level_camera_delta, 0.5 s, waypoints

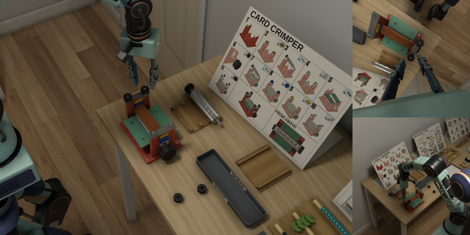R -89 938 882, 1 100 2, -97 1 24, 41. Base. Camera 1104, 0 78 62, 100 -1 0

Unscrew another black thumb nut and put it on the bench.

R501525499499500501500 B500500500
